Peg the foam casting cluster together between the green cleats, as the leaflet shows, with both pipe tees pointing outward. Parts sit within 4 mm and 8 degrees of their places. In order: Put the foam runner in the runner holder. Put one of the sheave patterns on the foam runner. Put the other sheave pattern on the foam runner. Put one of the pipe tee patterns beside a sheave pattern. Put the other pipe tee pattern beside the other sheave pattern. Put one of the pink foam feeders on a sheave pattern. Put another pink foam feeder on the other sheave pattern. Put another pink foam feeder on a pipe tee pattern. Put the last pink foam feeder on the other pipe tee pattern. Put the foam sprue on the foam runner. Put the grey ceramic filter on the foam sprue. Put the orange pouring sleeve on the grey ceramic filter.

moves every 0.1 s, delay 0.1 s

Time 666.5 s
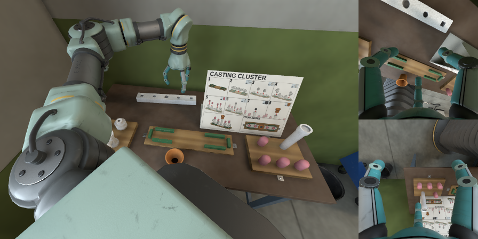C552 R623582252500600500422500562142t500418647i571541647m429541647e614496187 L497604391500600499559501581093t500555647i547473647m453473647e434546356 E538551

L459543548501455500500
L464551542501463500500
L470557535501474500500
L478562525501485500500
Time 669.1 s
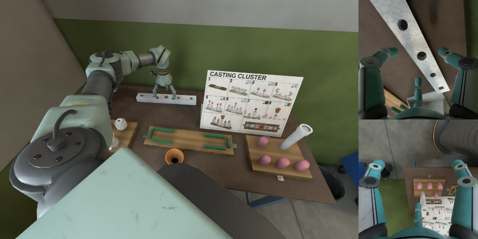C552 R623582252500600500422500562142t500418647i571541647m429541647e614496187 L480641412500600500509500600093t500555647i547473647m453473647e438565357 E538551

L500522498t500496500i497502500m503502500
L500522498t500489500i490505500m510505500
L500518498t500489500i490505500m510505500
L500511498t500489500i490506500m510506500
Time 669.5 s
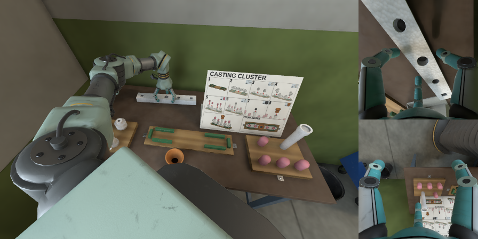C552 R623582252500600500422500562142t500418647i571541647m429541647e614496187 L480647412500600500509500600077t500546647i540477647m460477647e440568356 E538551

Lt500496500i497502500m503502500
Lt500495499i494504499m506504499
Lt500495499i494504499m506504499
Lt500494499i493504499m507504499
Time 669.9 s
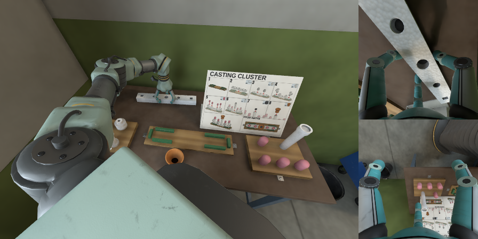C552 R623582252500600500422500562142t500418647i571541647m429541647e614496187 L480649412500600500509500600066t500542647i535480647m465480647e440569356 E538551

Lt500493499
Li497503499m504503499
Lm502504499
L499498498t500495499i498504499
L499493498
L499485497
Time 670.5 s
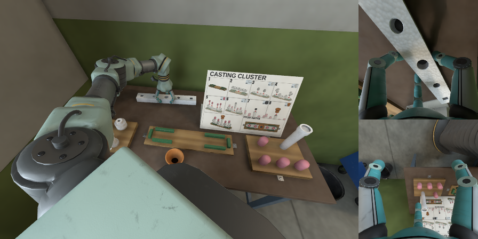C552 R623582252500600500422500562142t500418647i571541647m429541647e614496187 L480649412500600500509500600061t500540647i532481646m468481646e440569356 E538551

L499471492
L498460483
L495455468t500493499i497504499m503504499
L493457453500501500500
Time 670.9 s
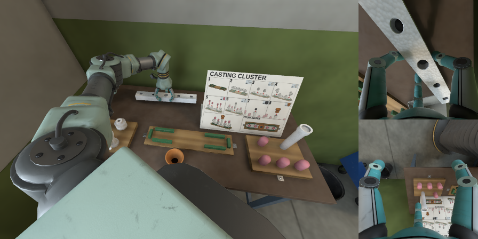C552 R623582252500600500422500562142t500418647i571541647m429541647e614496187 L479641409500600500510500600060t500539646i532481646m468482646e433563355 E538551

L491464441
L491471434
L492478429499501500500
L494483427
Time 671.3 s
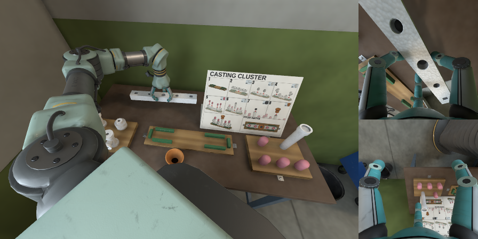C552 R623582252500600500422500562142t500418647i571541647m429541647e615496187 L477630392500600501510499599058t500538646i532482646m468482646e418558350 E538551

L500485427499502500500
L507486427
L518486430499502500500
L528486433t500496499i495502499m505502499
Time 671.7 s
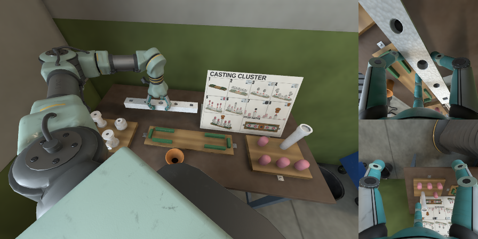C552 R623582252500600500422500562142t500418647i571541647m429541647e615496187 L477626370500600501512499599058t500537646i532482646m468482646e411557346 E538551

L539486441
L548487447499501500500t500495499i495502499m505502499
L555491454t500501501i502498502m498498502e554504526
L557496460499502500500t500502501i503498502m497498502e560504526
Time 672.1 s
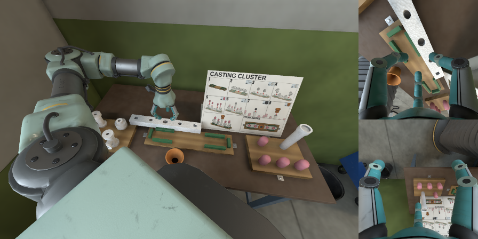C552 R623582252500600500422500562142t500418647i571541647m429541647e615496187 L489622352500600500513500599047t500533645i527484645m473484645e421558352 E538551

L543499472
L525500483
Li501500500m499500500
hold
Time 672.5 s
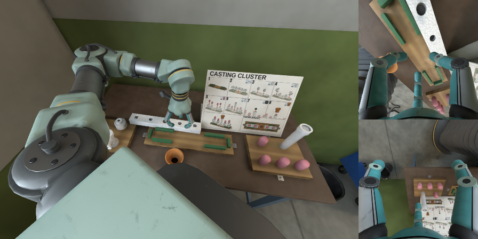C552 R623582252500600500422500562142t500418647i571541647m429541647e614496187 L501621343500600500514500599054t500535646i530482647m470482647e432558356 E538551

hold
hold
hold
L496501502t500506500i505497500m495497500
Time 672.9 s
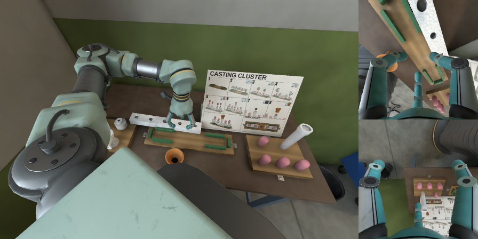C552 R623582252500600500422500562142t500418647i571541647m429541647e614496187 L502621343500600499515501599055t500535646i531482647m469482647e433558356 E538551

L492504505t500514500i512493500m488493500
L483509511t500519500i516491500m484491500
L474515517500501500500
L466521524
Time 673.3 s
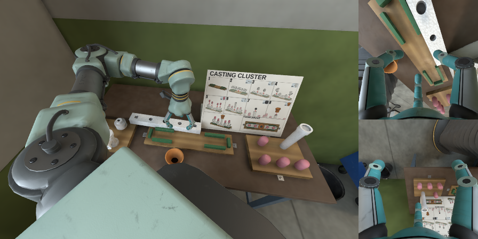C552 R623582252500600500422500562142t500418647i571541647m429541647e614496187 L499623345500600499515501599083t500551647i543475647m457475647e428559355 E538551

L460525529501501500500
L459525530501501500500
L463522527501502500500
L472516520
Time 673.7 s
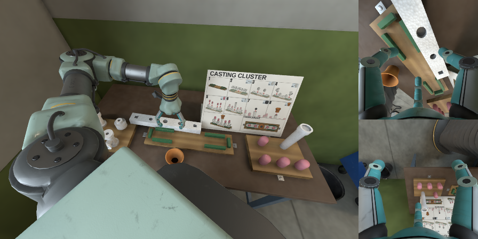C552 R623582252500600500422500562142t500418647i571541647m429541647e614496187 L488631354500600499516501599093t500555646i547473647m453473647e417561350 E538551

L481510513
L489506507
L494503503
L497501501
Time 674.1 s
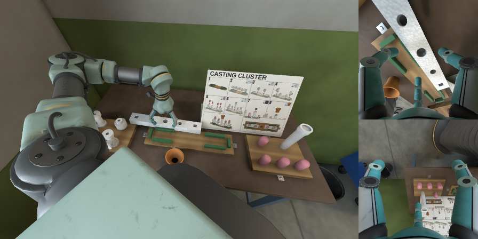C552 R623582252500600500422500562142t500418647i571541647m429541647e614496187 L482634358500600500517500598093t500555646i547473647m453473647e414561348 E538551

L498500500
hold
hold
hold
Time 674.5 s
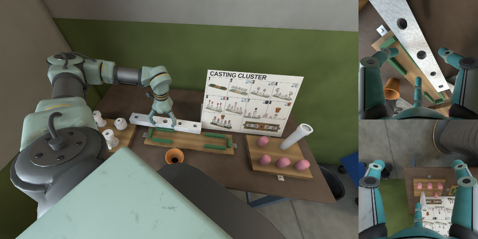C552 R623582252500600500422500562142t500418647i571541647m429541647e614496187 L481635359500600500517500598093t500555646i547473647m453473647e413561347 E538551

L499503499
L499508500
L498515500
L498520500t500495500i497502500m503502500
L498520500t500487500i490506500m510506500
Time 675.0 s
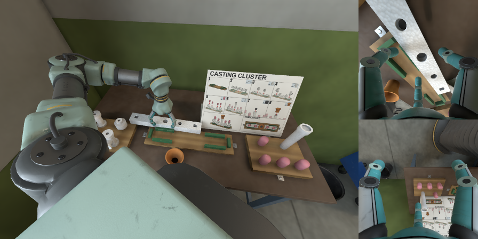C552 R623582252500600500422500562142t500418647i571541647m429541647e614496187 L481639359500600500517500599092t500554647i547473647m453473647e414562347 E538551

L498517500
L499510499t500488500i490506500m510506500
L499505499t500499500i498501500m502501500
Lt500497499i495503499m505503499
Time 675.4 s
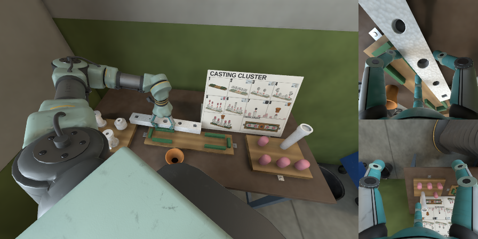C552 R623582252500600500422500562142t500418647i571541647m429541647e614496187 L481643359500600500517500599069t500542647i537479647m463479647e414564347 E538551

Lt500496499i495503499m505503499
Lt500494499i494503499m506504499
Lt500494499i495503499
Lt500493499m504503499
Lm504503499
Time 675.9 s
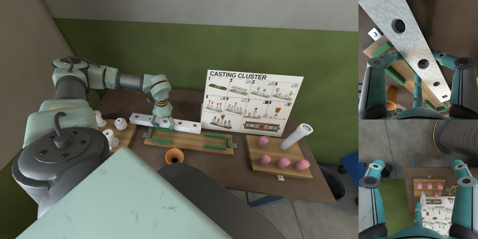C552 R623582252500600500422500562142t500418647i571541647m429541647e614496187 L481644359500600500517500599062t500541646i533480646m467480646e414564347 E538551

L500497499i498503499
L500492499
L502486498
L509476493
L518469485501500500500
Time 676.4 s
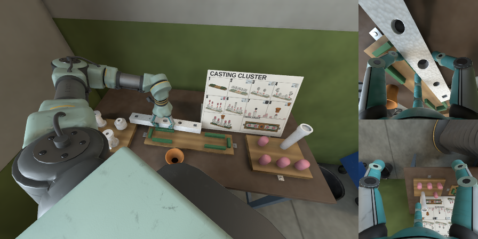C552 R623582252500600500422500562142t500418647i571541647m429541647e614496187 L481641359500600500517500598061t500539646i532481646m468480646e414563347 E538551

L533469475502499499500
L545475467504499498500t500495500i496503500m504503500e535499518
L553485461505498498500e549504522
L556493459505498497500e557507522
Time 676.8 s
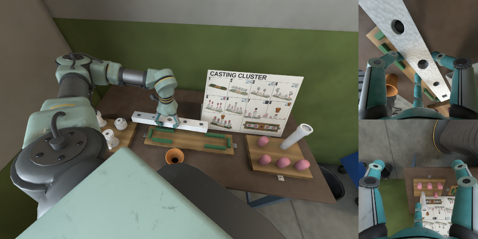C552 R623582252500600500422500562142t500418647i571541647m429541647e614496187 L491633352501600502516497599059t500539646i532481646m469481646e423563352 E538551

L554502460e561513519
L548509464503499498500
L534512474
L520512484
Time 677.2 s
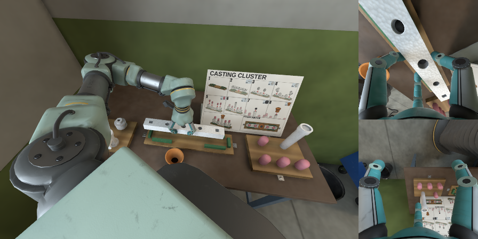C552 R623582252500600500422500562142t500418647i571541647m429541647e614496187 L507634340503600507515493599057t500538647i530481646m470481646e440567357 E538551

L508509492t500493499i496504499m504504499
L502507496500500499500
L500504498
L500502499
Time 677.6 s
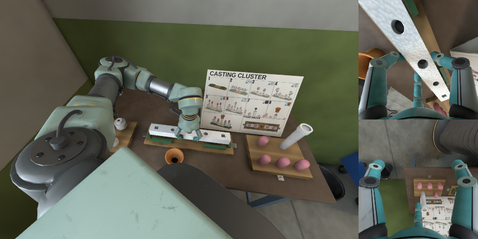C552 R623582252500600500422500562142t500418647i571541647m429541647e614496187 L511637337504600507514492599055t500537647i530482646m471481646e443569357 E538551

hold
Lt500495499i497503499m503503499
Lt500496499i498502499m502503499
Lt500497499i499502500m501502499
Lm500502499
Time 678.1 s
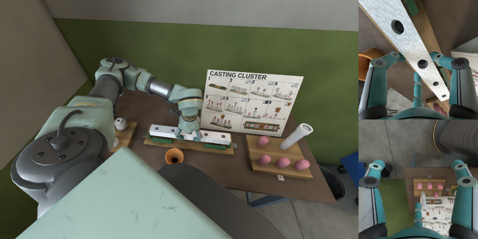C552 R623582252500600500422500562142t500418647i571541647m429541647e614496187 L511638337504600507515492599054t500536647i529482646m471482646e443569357 E538551

hold
Lt500496499i497503499m502503499
Lt500495499m503503499
Lt500494499i496504499m504504499
L499499500
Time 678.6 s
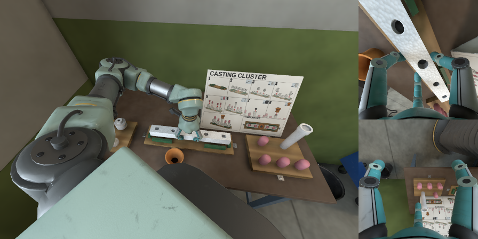C552 R623582252500600500422500562142t500418647i571541647m429541647e614496187 L511638337504600507515492599053t500536647i529482646m471482646e443569357 E538551

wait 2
L499500500t500496499i499502499m501502500
L499502501t500497499i500501500m500501500
L498505501
L498506501t500498499i501501500m499501500
L498507500t500497500i499502500m501502500
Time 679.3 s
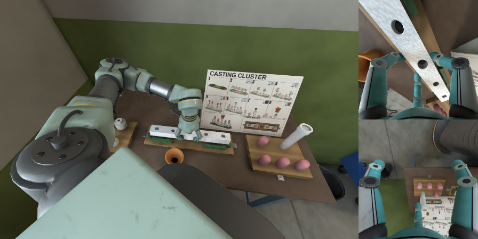C552 R623582252500600500422500562142t500418647i571541647m429541647e614496187 L511639338504600507515492599054t500536646i529482646m471482646e443570357 E538551

L499507500t500495499i497503499m502503499
L499507499t500494499i496504499m504504499
L500507499t500495499i497503499m503503499
L499507499t500496499i499502500m501502500
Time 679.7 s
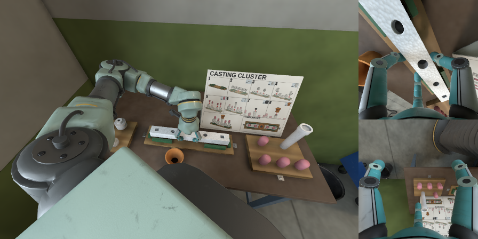C552 R623582252500600500422500562142t500418647i571541647m429541647e614496187 L511641338504600507515492599053t500536647i528482646m472482646e443571357 E538551

L499507499t500497499i500501500m500501500
L499507499i501501500m499501500
L499507499t500498500i501501500m499501500
L499506500
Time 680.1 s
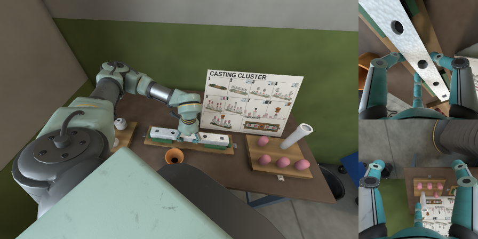C552 R623582252500600500422500562142t500418647i571541647m429541647e614496187 L511644338504600507515492599054t500536646i529481646m471482646e443573356 E538551

L499504500t500497500i499503500m501502500
Lt500496499i498503499
Lt500497499i499502500
Li500502500m500502500
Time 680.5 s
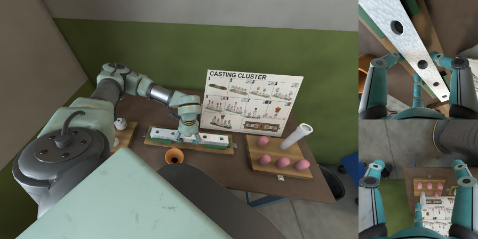C552 R623582252500600500422500562142t500418647i571541647m429541647e614496187 L511645338504600507515492599054t500536647i529481646m471482646e443573356 E538551

Lt500498500i501501500m499501500
hold
L499499500i500502500m500502500
hold
Lt500497499
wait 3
L499499499
hold
hold
Lt500499500i500501500m500501500
Lt500501500i501500500m500499500
Lt500502500i502499500m498499500
Lt500503500i503498500m497498500
Lt500504500i504498500m496498500
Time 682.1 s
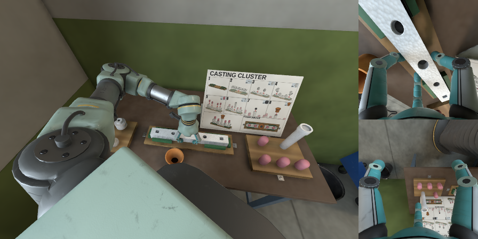C552 R623582252500600500422500562142t500418647i571541647m429541647e614496187 L510645338504600507515492599058t500539647i530480646m470480646e442573356 E538551

Lt500508500i509496500m491496500
Lt500512500i513494500m487494500
hold
Li508497500
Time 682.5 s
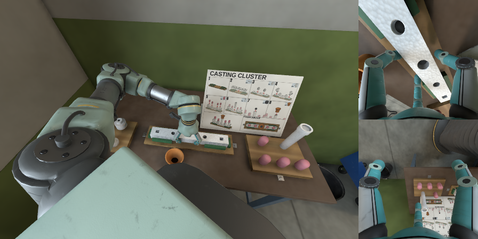C552 R623582252500600500422500562142t500418647i571541647m429541647e614496187 L510645338504600507515492599082t500550647i541475646m458475646e442573356 E538551

Lm497499500
hold
hold
Lm499500500
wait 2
L500494499
L499487500
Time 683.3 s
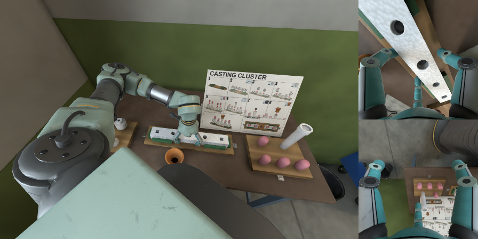C552 R623582252500600500422500562142t500418647i571541647m429541647e614496187 L510645338504600507515492599088t500552647i545474646m455474646e442573356 E538551

L497474502
L492462505t500496500i496502500m504502500
L486451511t500488500i490506500m511506500
L479444517499500501500t500488500i490506500
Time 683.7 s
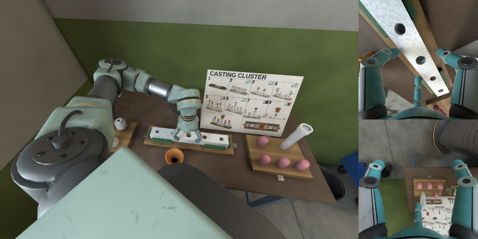C552 R623582252500600500422500562142t500418647i571541647m429541647e614496187 L509635340504600507515492599080t500548647i542476646m459476646e440568357 E538551

L474442523498500501500t500488500i490506500m510506500
L470442526497500502500t500489500i490506500m509506500
L467443528497500502500t500496499i495503499m504503499
L466444529497500502500t500497500i498501500m502501500
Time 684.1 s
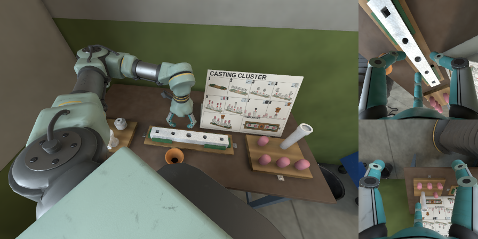C552 R623582252500600500422500562142t500418647i571541647m429541647e614496187 L501618348503600505515495599053t500534647i530482646m470483646e429557355 E538551

L465446530497500502500t500498500i499501500m501501500
L465447530497500502500t500494499i495503499m505503499
L467450528497500501500t500499500i499501500m501500500
L471455525497500501500t500496499i495503499m505503499
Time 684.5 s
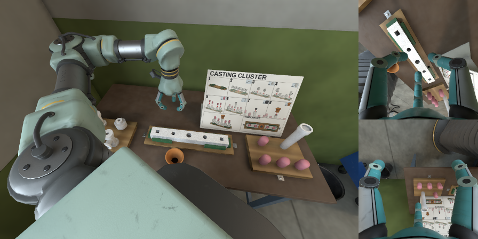C552 R623582252500600500422500562142t500418647i571541647m429541647e614496187 L490601357501600502515498599047t500531646i527484646m473484646e419549351 E538551

L477465519t500501501i500500501m500500501
L484475513t500501500
L490485507
Lt500501500
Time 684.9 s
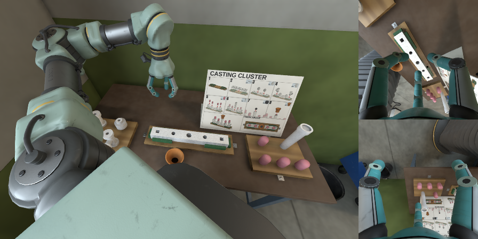C552 R623582252500600500422500562142t500418647i571541647m429541647e614496187 L484592363501600500515500599047t500531646i527484647m473484646e416545349 E538551

hold
hold
L500498499
hold
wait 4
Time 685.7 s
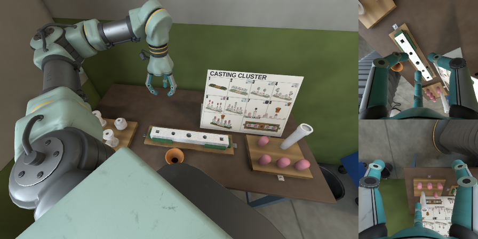C552 R623582252500600500422500562142t500418647i571541647m429541647e614496187 L484592363500600500515500599047t500532647i527484647m473484647e415545349 E538551

hold
B500500503
B500500514
L500499499 B499499528
B498499542
B498499554
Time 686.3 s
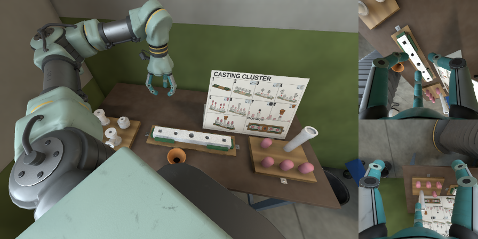C552 R623582252500600500422500562142t500418647i571541647m429541647e615496189 L484592363500600500515500599047t500532647i527484647m473484647e413545347 E538551

L498498499500500500500 B498499564
L499499499 B498499571
B498499574
B498499573
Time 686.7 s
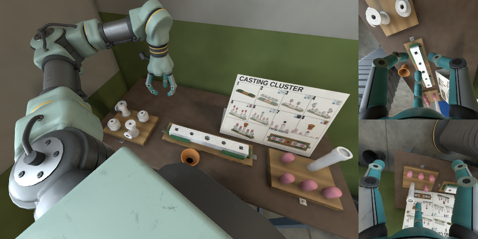C552 R623582252500600500422500562142t500418647i571541647m429541647e615496190 L484592363500600500515500599047t500532647i527484647m473484647e412545346 E538551

B498499569
B498499562
B498499552
B499499540
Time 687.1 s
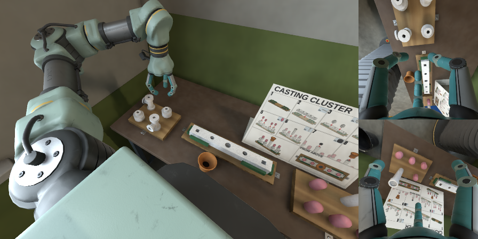C552 R623582252500600500422500562142t500418647i571541647m429541647e615496189 L484592363500600500515500599047t500532647i527484647m473484647e414545347 E538551

B499499526
hold
hold
hold
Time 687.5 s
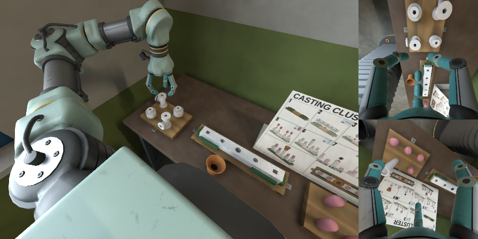C552 R623582252500600500422500562142t500418647i571541647m429541647e614496187 L484592363500600500515500599047t500532647i527484647m473484647e416545349 E538551

hold
hold
hold
E491501
E468502
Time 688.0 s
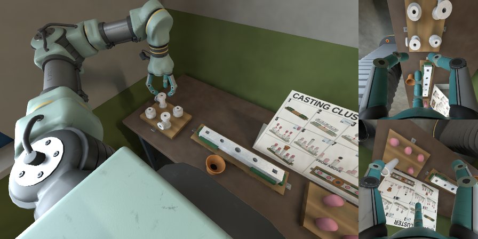C552 R623582252500600500422500562142t500418647i571541647m429541647e614496187 L484592363500600500515500599047t500532647i527484647m473484647e416545349 E538551

E435503
E403504
E384505
E383506
